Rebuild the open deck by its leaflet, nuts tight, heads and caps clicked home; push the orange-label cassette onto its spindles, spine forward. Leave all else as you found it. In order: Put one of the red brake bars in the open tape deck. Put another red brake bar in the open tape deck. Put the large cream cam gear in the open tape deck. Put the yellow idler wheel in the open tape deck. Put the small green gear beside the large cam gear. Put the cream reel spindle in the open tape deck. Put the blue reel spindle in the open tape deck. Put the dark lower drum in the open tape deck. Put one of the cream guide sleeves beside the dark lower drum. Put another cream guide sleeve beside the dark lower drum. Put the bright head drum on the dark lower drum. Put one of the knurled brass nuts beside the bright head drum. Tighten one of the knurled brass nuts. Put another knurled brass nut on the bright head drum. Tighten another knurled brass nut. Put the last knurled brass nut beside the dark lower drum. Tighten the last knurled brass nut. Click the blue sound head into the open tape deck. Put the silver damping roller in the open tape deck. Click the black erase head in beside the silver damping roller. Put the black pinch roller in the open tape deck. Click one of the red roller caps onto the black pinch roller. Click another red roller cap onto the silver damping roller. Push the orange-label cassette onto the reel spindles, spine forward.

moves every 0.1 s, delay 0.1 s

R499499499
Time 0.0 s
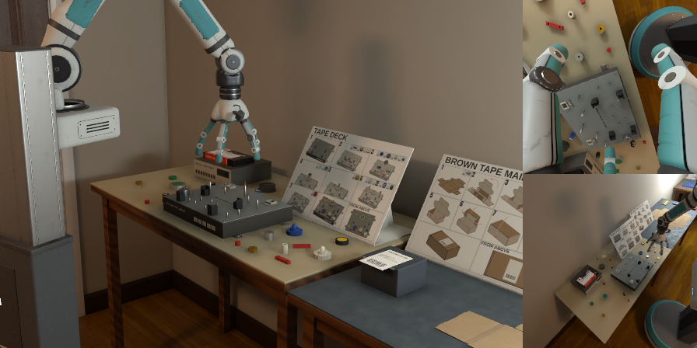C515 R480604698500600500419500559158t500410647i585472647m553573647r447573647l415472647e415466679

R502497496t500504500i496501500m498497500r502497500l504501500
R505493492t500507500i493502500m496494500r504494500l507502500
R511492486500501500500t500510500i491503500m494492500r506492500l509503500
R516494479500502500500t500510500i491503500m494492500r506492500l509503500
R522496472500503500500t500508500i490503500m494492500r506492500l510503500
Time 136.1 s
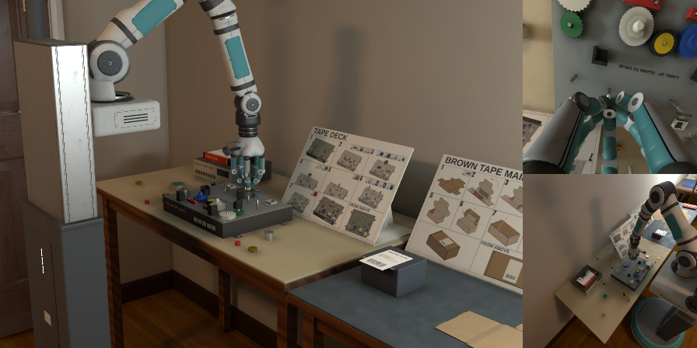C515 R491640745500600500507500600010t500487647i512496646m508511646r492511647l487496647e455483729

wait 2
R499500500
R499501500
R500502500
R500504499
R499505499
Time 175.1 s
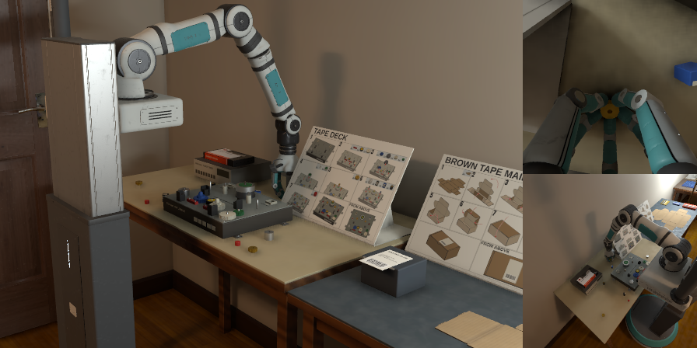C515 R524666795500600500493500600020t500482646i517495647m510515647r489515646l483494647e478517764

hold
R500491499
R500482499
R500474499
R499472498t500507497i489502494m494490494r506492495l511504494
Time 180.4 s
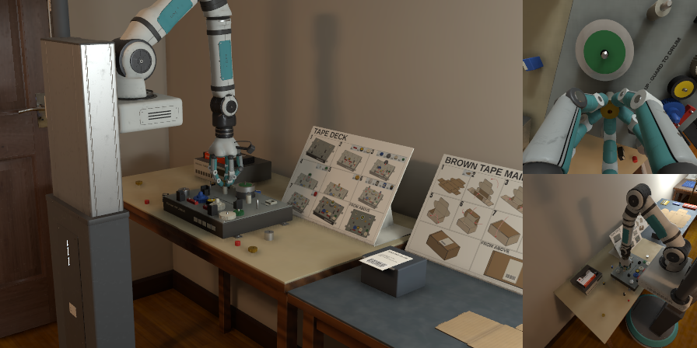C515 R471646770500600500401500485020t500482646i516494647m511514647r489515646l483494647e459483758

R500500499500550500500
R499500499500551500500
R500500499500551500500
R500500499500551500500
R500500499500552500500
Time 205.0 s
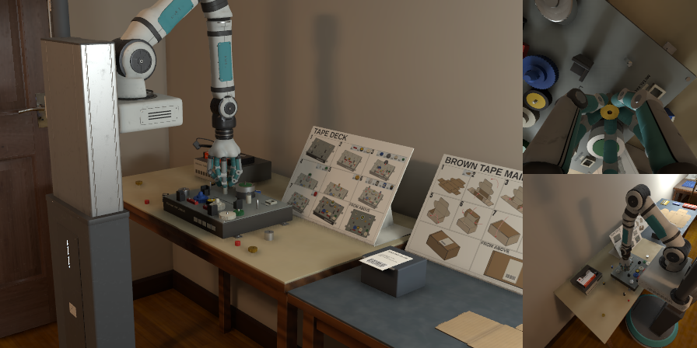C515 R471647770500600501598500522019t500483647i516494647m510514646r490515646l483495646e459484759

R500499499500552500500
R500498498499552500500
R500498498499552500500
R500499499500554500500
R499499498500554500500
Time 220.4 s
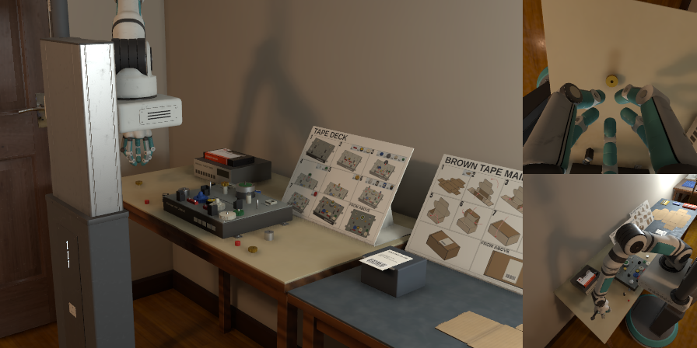C515 R388646835500600500599500489031t500476646i523493646m514519647r486520646l478492646e396493788

R499491500501492500500
R499492501500483500500
R499495503500475500500
R498498504500471500500
R498501503500472500500
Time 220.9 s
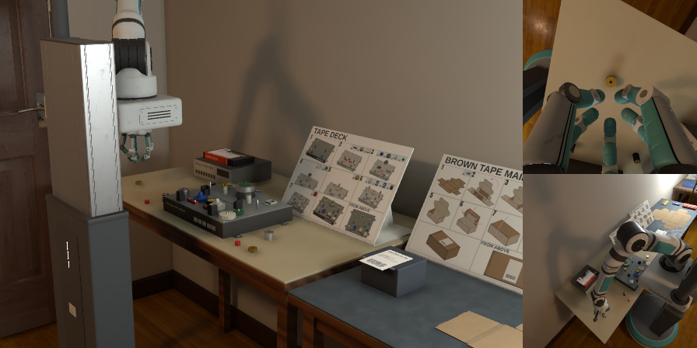C515 R388643837500600501598500519033t500475646i523493646m514520647r486520646l477492646e396491787

R499505502500480500500
R499508501500490500500
R500505499500496500500
R500501499
hold
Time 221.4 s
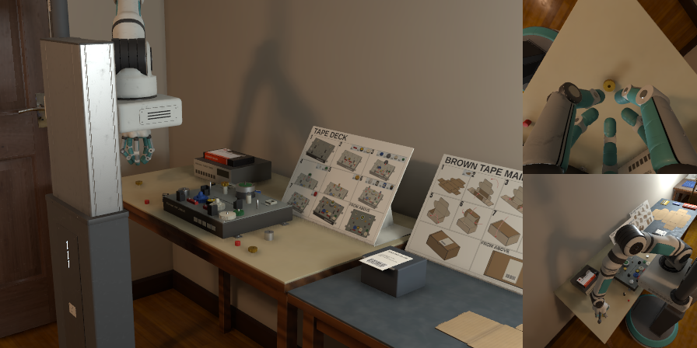C515 R387646838500600500590500544033t500475646i523493646m514520647r486520646l477492646e396494788

hold
R500508499
R500519499
R500527499
R500529499
R500527498
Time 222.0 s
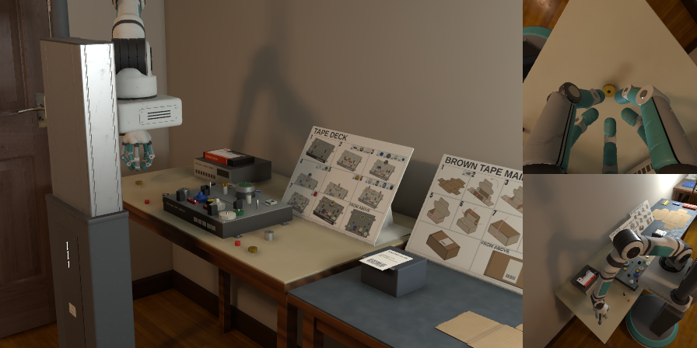C515 R387653838500600500590500544033t500475646i523493646m514520647r486520646l477492646e395500792

R500523498
R500517499
R500511499
R500505499
hold
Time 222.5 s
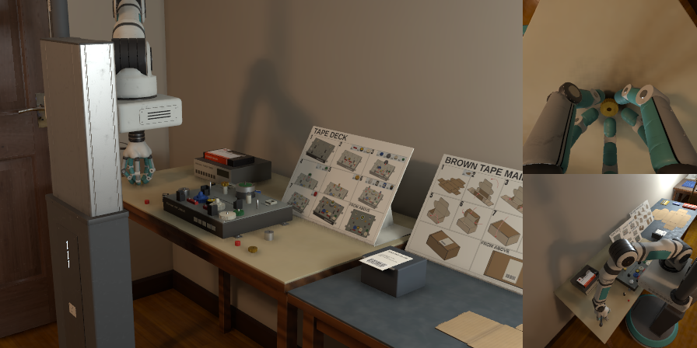C515 R387665838500600500590500544033t500475646i523493646m514520647r486520646l477492646e394509796

hold
hold
Rt500502500i498500500m498497500r502497500l502501500
Rt500504500i496501500m497496500r502496500l504501500
Rm497496500r502496500
Rt500504500i496501500m497495500r503496500l504501500
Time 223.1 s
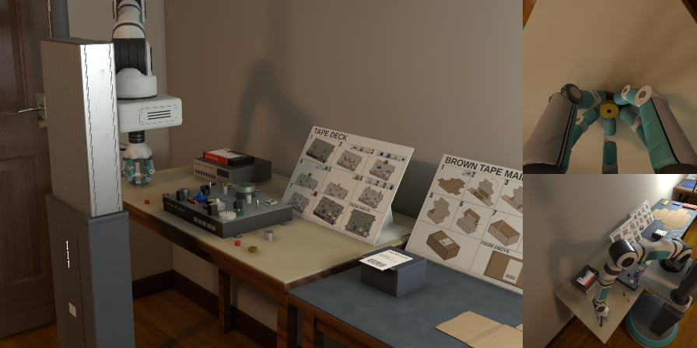C515 R387666838500600500590500544027t500478646i520494646m513518647r488517647l479493646e394510797

Rt500504500i496501500m497495500r503496500l504501500
Rt500504500i496501500m497495500r502498500l504502500
Rt500501500i499500500m499498499r501498499l501500500
Rt500504498i495502497m496494496r504494496l506502497
R500500499t500507496i490503494m492490493r508489493l511504494
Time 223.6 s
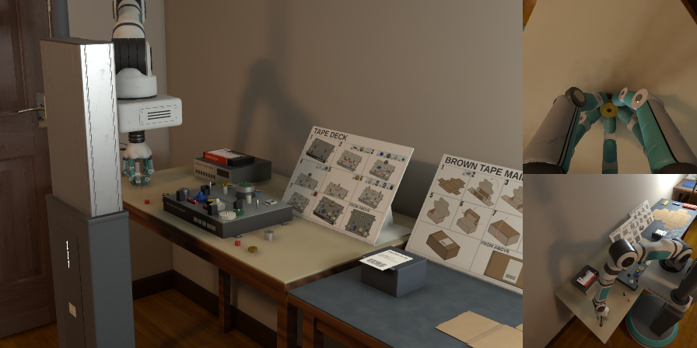C515 R387666838500600500590500544022t500480647i518494647m511514648r489515647l481494647e394510796

Rt500510494i487504492m491488491r509488492l513505492
Rt500509495i488504493m491489492
hold
Rl512504493
hold
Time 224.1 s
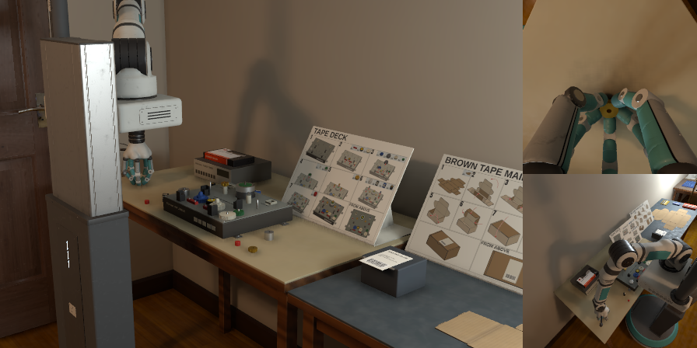C515 R387666838500600500590500544019t500481646i516495646m510513646r489514646l482494646e394510797

hold
R500490499
R500481499
R500473499
R500468499
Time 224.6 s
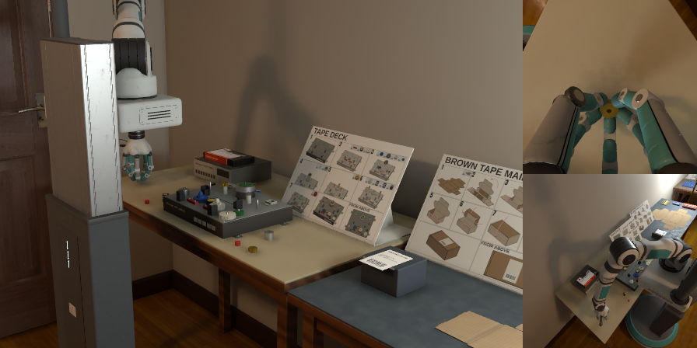C515 R387661838500600501590500544019t500481646i516495646m510513646r489514646l482494646e394507795

R501467498
R502470497
R505473496499499500500
R507475494499498500500
R510479491500494500500
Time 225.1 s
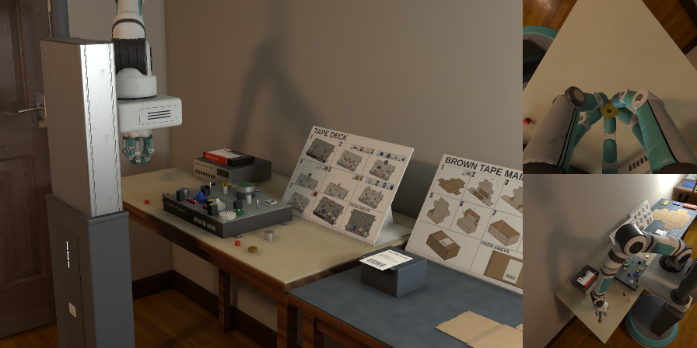C515 R388645837500600500589500545019t500481646i516495646m510513646r489514646l482494646e396494788

R513482489500491500500i489502494
R515486488500490500500
R517489487500488500500
R521492484500486500500
R524495480500484499500
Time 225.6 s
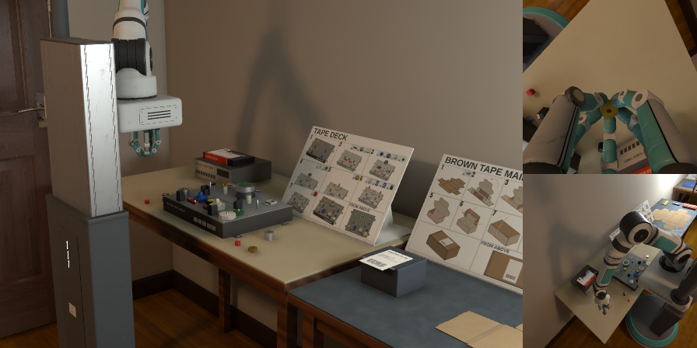C515 R396637831500600501579500561019t500481646i516494646m510513646r489514646l482494646e401485782

R530497476500480499500
R535498473500476500500
R539499470500473500500
R541499468500471500500
R541499468500469499500
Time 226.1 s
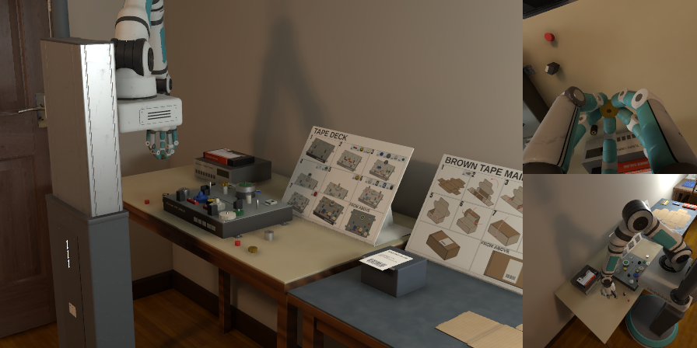C515 R415636817499600501546500589019t500481646i516494646m510513646r489514646l482494646e411479778

R541499468500468499500
R541500468499468499500
R541500468499468499500
R541499469500467499500
R541499468500467499500
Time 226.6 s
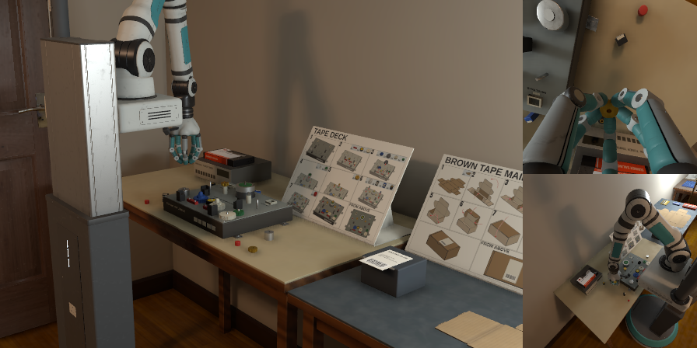C515 R438636800500600500487500599019t500481646i516494646m510513646r489514646l482494646e427476772

R541499468500468499500
R541499468500468500500
R542499468500468500500
R542499468500469499500
R541499469499471499500
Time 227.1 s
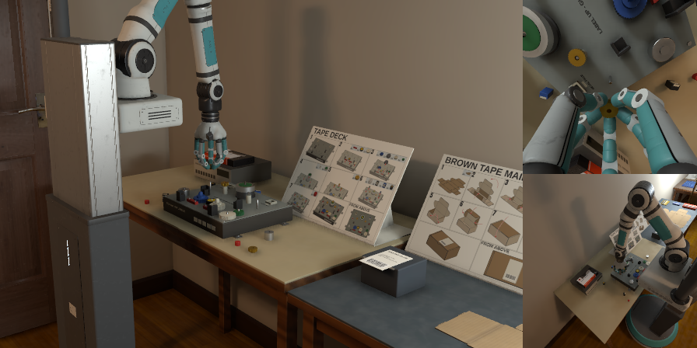C515 R461636783499600501432499574019t500481646i516494646m510513646r489514646l482494646e443475762

R540499470499472499500
R537500471500475499500
R534500474500479499500
R529501478500483499500
R523503482500487499500t500509495i489503494m491490493r508488492l513503493
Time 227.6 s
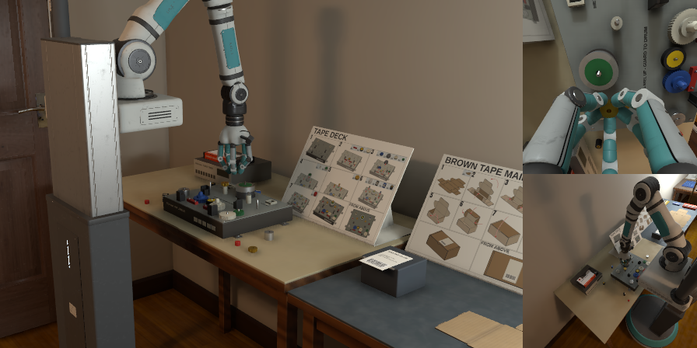C515 R481636768499600501407499536019t500481646i516494646m510513646r489514646l482494646e456476750

R517504487499491499500
R512505491499495499500
R506503495500498500500
hold
hold
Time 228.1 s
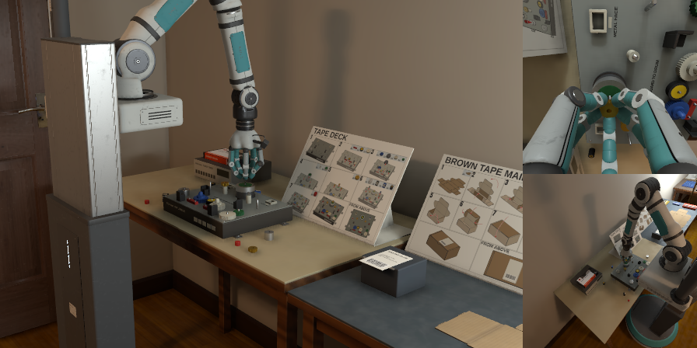C515 R488638763500600500403499524019t500481646i517495646m509514646r489514646l483493646e462479747

Rm492490493r508489493l512505493
R499500499
hold
R498501499
R498503499
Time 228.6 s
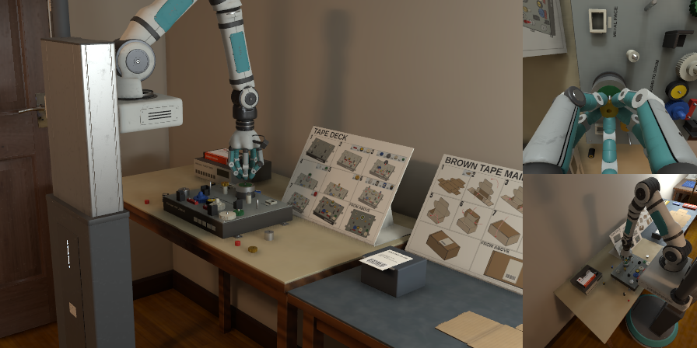C515 R488639763500600500403500524019t500481646i517495646m509514646r489514646l483493646e462479747

R499505499
R500505499
R500505498
R500504498
R500504499i489501494m493489493r509490493l512506493
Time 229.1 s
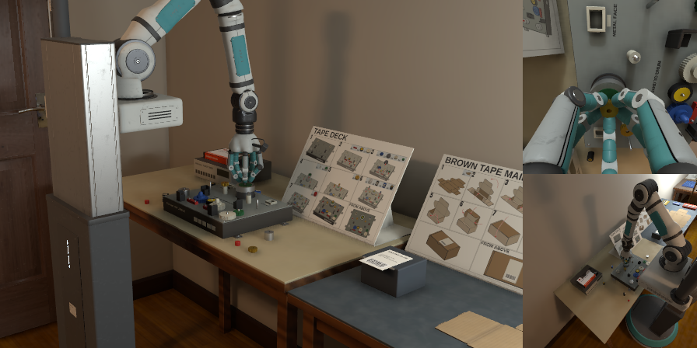C515 R488642762500600500403500524019t500481646i517495646m509514646r489514646l483493646e464481748

R499505499
R499505499
R499504499
R500499499
R499499499
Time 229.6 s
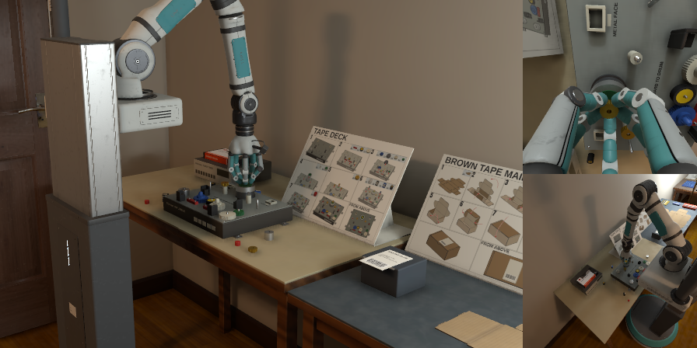C515 R488643762500600500403500524019t500481646i517494645m510513646r490514646l483494646e465482748

hold
Rm492490493r507489493
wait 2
R499500499500521500500
R499500499500543500500
R499500499500551500500t500510495i489504495m490491493r507489494l513503493
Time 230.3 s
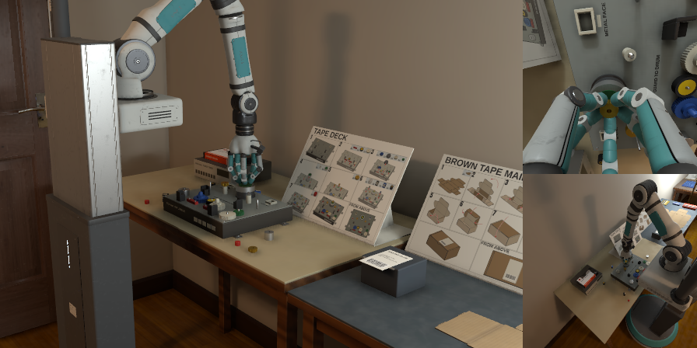C515 R488643763500600500411500545019t500481646i516493645m511512646r490514646l482495646e464482748

R499500499500551500500
R499500498500550500500i490506495m489492494r506489494l513501493
R499500498500550500500
R499500499500551500500
R499500499500551500500
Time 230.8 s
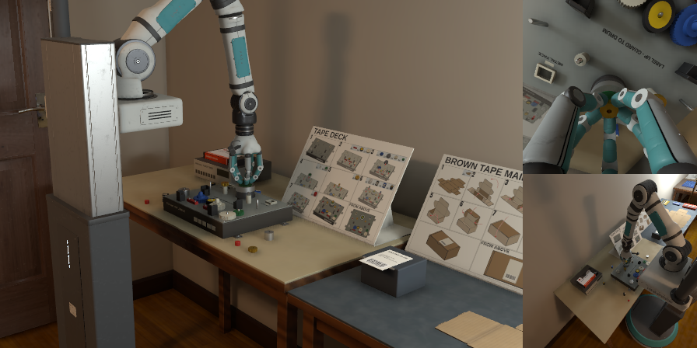C515 R488643763500600500486500599019t500481646i516494646m510513647r489514646l482494646e464482748

R499500498500551500500
R499500498500551500500
R499500498500551500500
R499500498500551500500
R499500498501550501500i489502494m491489492
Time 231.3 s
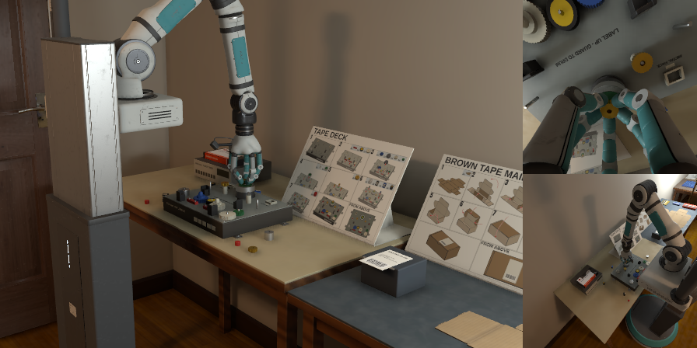C515 R488643763501600500574500567020t500482646i517495646m510514647r489514647l483494646e464482749

R499500498501550501500
R499500498500551500500r509489492
R499500498500551500500
R498500498500551500500
R498500498500551501500
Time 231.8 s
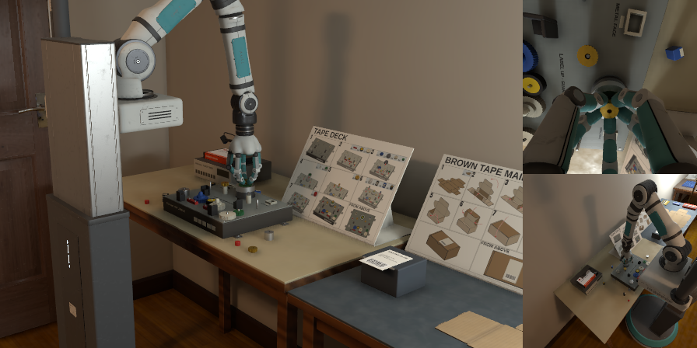C515 R488643763501600500597499477019t500482646i517494646m510514647r490514646l483494645e464482748

R499500499500551501500
R499500499500551500500
R498500499500550500500
R499500499500550500500
R499500499500551500500
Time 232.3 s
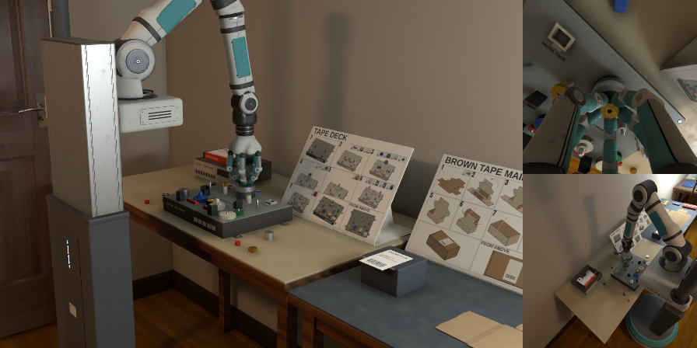C515 R488643762500600500537500407019t500482646i517494646m511513647r490515646l483494645e464482748

R499500499500551500500i489504494r507488493l512502494
R499500499501551500500
R499500499501551500500
R499500499500551500500
R499500500500541500500m489491492r508489493
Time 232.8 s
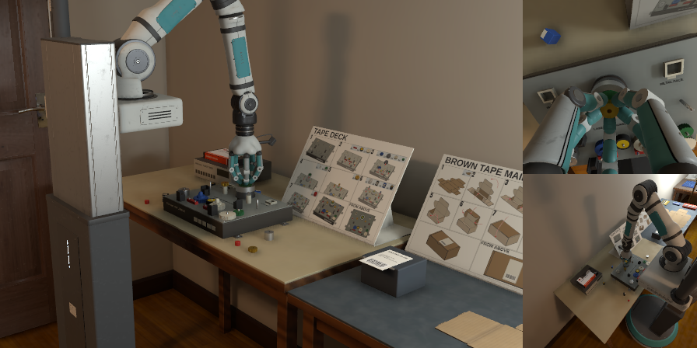C515 R488643762500600500443500418019t500481646i517495646m510513646r489514646l483494645e465482748

R499500500500520500500
R500500499500505500500
hold
Ri489502494m491490493l512504494
Rt500505498i494501497m495494497r504494497l507502497
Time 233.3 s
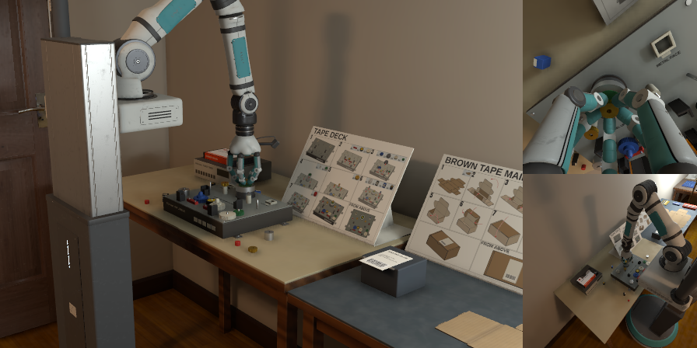C515 R488643762500600500423500436019t500481646i517495646m509514646r489514646l483493646e465482748

R500500500500498500500t500501500i499500500m500499500r500499500l501500500
R499500500500496500500t500499500i501500500m500501500r500501500l499500500
R500501500500493500500
R500501499500483500500t500499499i500499499m500501499r500501499l499500499
R500500499501465500500i501499500r499501500l499500500
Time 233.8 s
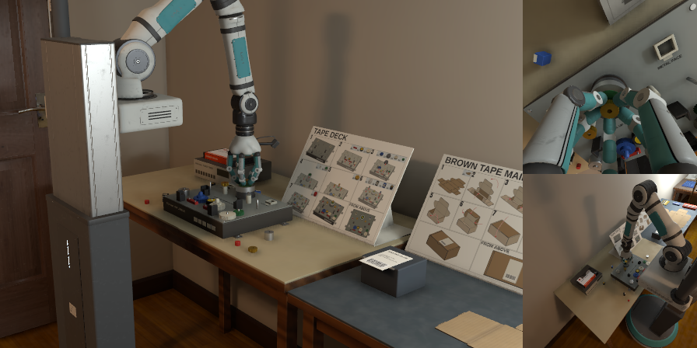C515 R488643762500600500429500430022t500480646i519495646m510516647r488515646l482493646e465482749

R500499499501452500500t500498500i501499500m501501500r499501500l498500500
R500499499500448500500r499501500
R500499500500448500500t500499500m501500500l499500500
R500499500500448500500t500501500
R500499499500448500500l501500500
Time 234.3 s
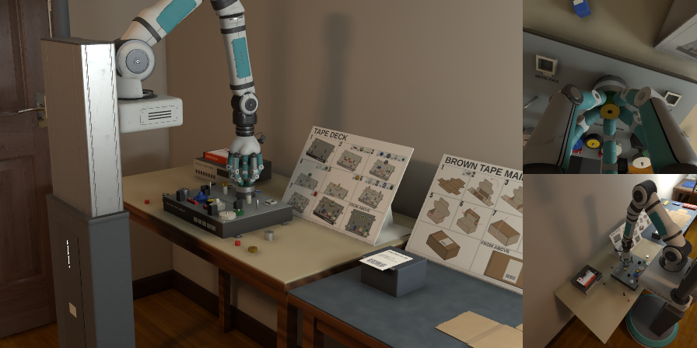C515 R488643763500600500512500401026t500478646i520494646m511517647r487516646l480493646e465482748

R499499499500448500500
R499499499500448500500
R500499499501448500500
R500499499501448500500
R500499499500447500500
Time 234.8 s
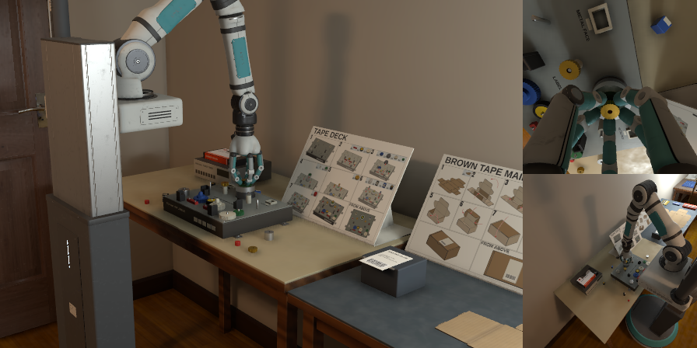C515 R488643763500600500590500456025t500479646i520494646m511517646r487516646l481493646e465482748

R499499499500447500500t500499500i501499500m501501500r499501500l499500500
R499500499500448500500m502502500r499502500l498500500
R500500499500448500500
R500499499500448500500i501499500
R500499499500448500500t500499501l499500501
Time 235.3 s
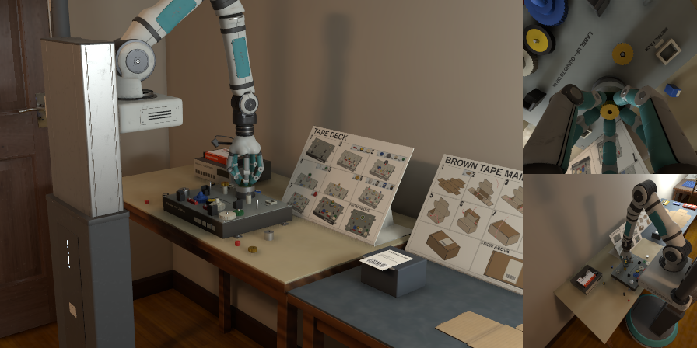C515 R488643763500600500586500552028t500478646i521493646m513518646r486518646l479493646e465482748

R500499499500448500500
R499499499500448500500
R499499499500447500500
R500499499500447500500i501500501
R500499499500448500500
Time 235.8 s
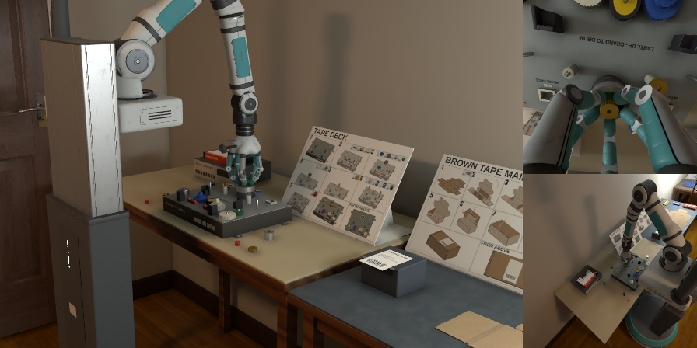C515 R488643763500600500502500600030t500477647i521493646m513519646r486518646l478492647e465482748

R500499499500448500500
R499499499500448500500
R499500499500448500500
R500500499501448500500
R500499499501448500500
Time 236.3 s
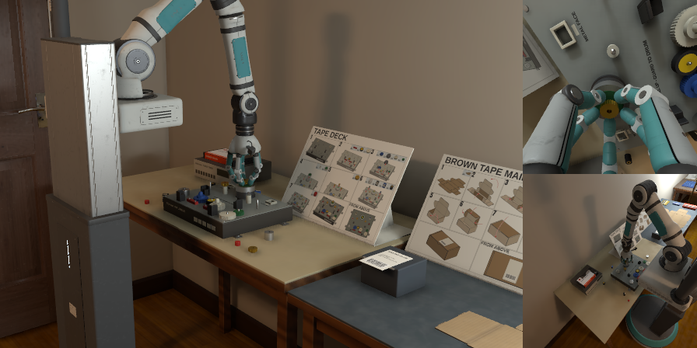C515 R488643763500600500417500556030t500477647i522493647m513519646r486518646l478492647e464482749

R500499498500448499500
R499499499500448499500
R499499499500451500500
R500499499500470500500
R500499499500490500500
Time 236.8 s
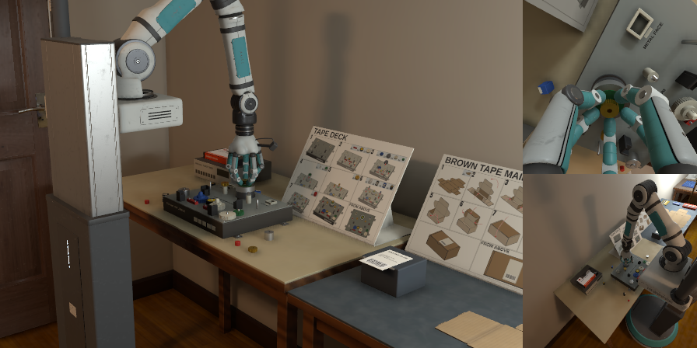C515 R488643762500600500406500467030t500477647i522493647m513519646r486518646l478492647e464482748

hold
hold
R500500499500505500500t500504500i496501500m498497500r502498501l504502500
R500500499500513500500t500506500i494502500m497496500r503497501l505502500
R499499499500529500500r503496500l505502500
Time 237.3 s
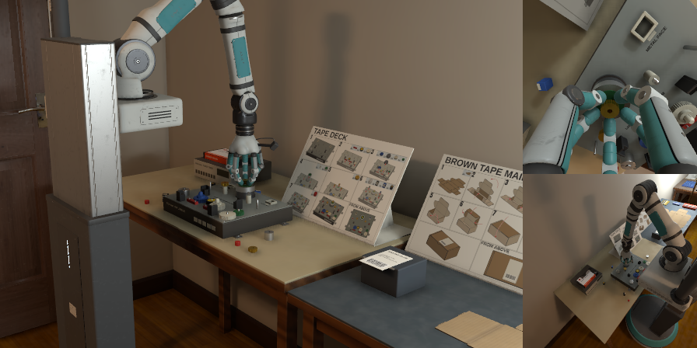C515 R488643763500600500405500469027t500479647i521493647m513518647r487518647l480493647e464482748

R499499499501544500500t500506500i494502500m497496500r504495500l506502500
R499499498501550500500t500500499i499501499m500499500r504495499l501500499
R499499498500552500500t500505497i493503496m497496497r503496497l505502497
R499500499500552500500t500509495i488504493m493491494r506491493l511503493
R499500499500552500500t500512494i485505491m491489492r508488491l515504491
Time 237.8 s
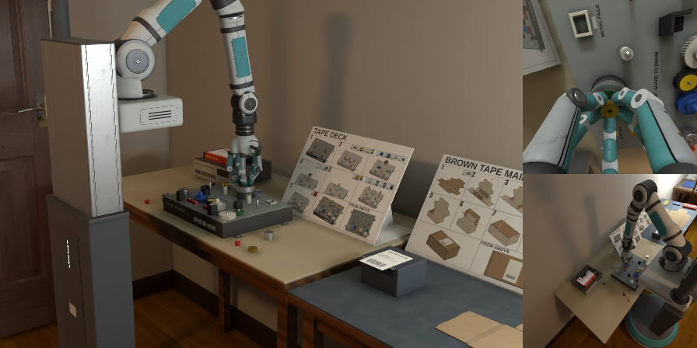C515 R488643763500600500414500552021t500481647i517494647m511515647r489515647l482495647e464482748

R499499499500552500500
R499499499500552501500i486505492
R499499499500552500500l514503493
R499498499500552500500r509489493
R499498499501552500500
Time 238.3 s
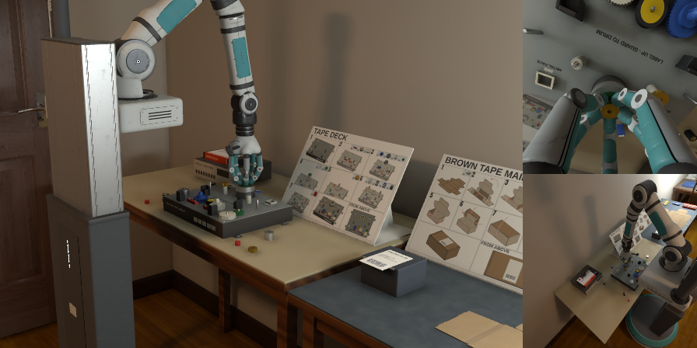C515 R488643762500600500496500600020t500482647i517495646m511514646r489514646l483495646e464482749

R500499499501552500500
R500499499500552500500
R499498499500552500500
R499498499500553500500
R500499499500552500500i486503493r509488492
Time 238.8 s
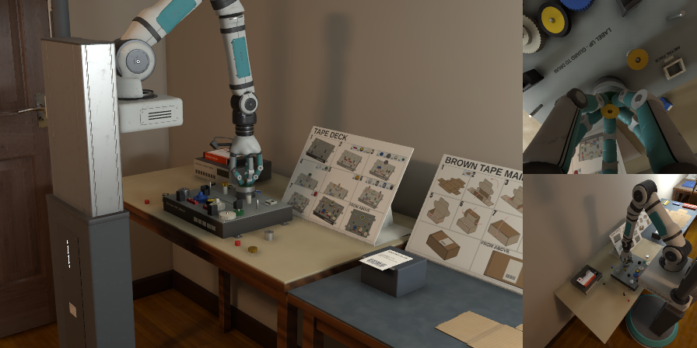C515 R488643762500600500582500557020t500483647i517495647m511515646r489515647l483495647e464482748

R500499499501552500500
R500498499501552500500
R500498499500552500500
R500499499500552500500
R500498499500552500500
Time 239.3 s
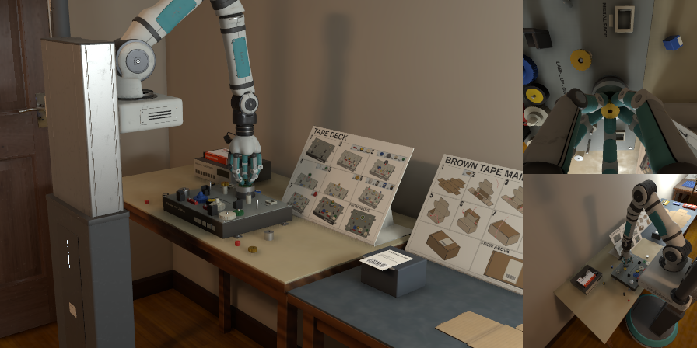C515 R488643762500600500593500463020t500482647i517494647m511514646r490515647l484495646e465482748

R500498499500552500500
R500499499500552500500
R500498499500552500500m490491493r509489492l514502492
R500498499500552499500
R500498499500552499500
